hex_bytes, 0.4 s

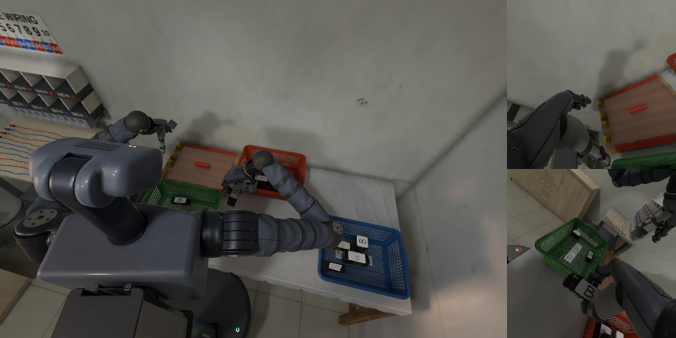R -58 818 496, 1 100 -4, -98 2 19, 30, tips 15 24 124, 24 70 126, 6 67 125, -10 43 56, -22 42 51. L -351 732 688, 0 100 0, 1 0 -100, 96, tips 15 12 123, 21 -106 124, 4 -106 125, -13 -107 122, -28 -104 102. Base. Camera 1780, 1 80 60, 100 -2 0

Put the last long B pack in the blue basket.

7B03E681482E8ACB45D848008008008008008008087EA7F9800800800800800800800800800800800800000800800800800800800800800800800800800800800800800800800
